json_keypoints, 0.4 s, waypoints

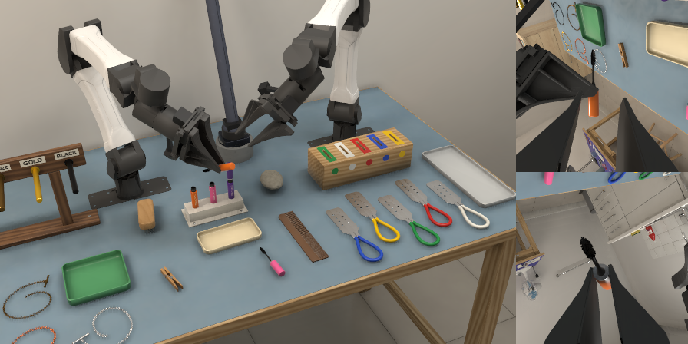R 325 -141 194, 64 65 -42, -60 76 25, 14. L 283 -63 221, 17 -81 -57, 33 59 -74, 36. Camera 1299 -409 854, -78 28 -56, 37 93 -4
{"right": {"points": [248.9, -218.3, 245.0, 335.5, -153.6, 190.3, 315.2, -128.1, 198.6]}, "left": {"points": [262.3, 33.4, 289.4, 291.8, -46.9, 200.7, 273.3, -79.8, 242.1]}}

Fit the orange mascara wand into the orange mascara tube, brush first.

{"right": {"points": [229.3, -215.7, 246.3, 311.8, -144.9, 194.2, 297.2, -127.3, 200.3]}, "left": {"points": [301.2, 21.9, 290.5, 314.9, -61.8, 201.2, 304.5, -93.1, 246.5]}}
